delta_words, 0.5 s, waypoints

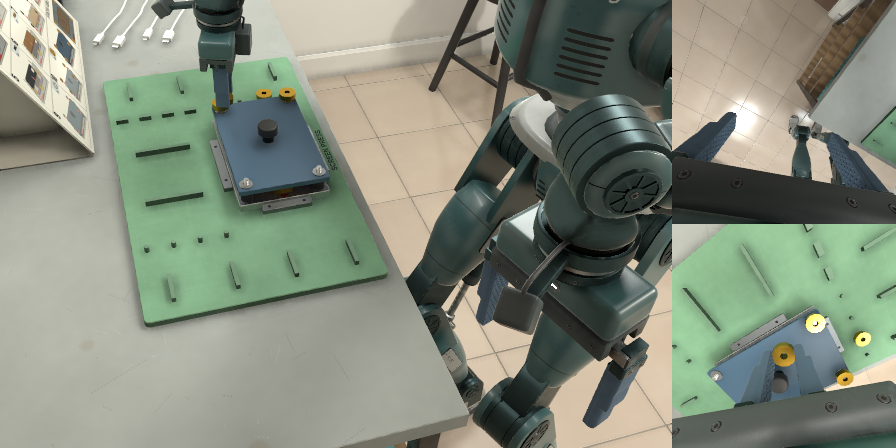R -147 723 1026, 0 100 0, 2 0 100, 25. L 184 523 389, 0 100 0, -58 0 81, 110. Base. Camera 842, 2 70 72, 100 -3 0

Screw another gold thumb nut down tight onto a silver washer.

R right 29 down 1 near 91 ccw 37 close 25 L right 0
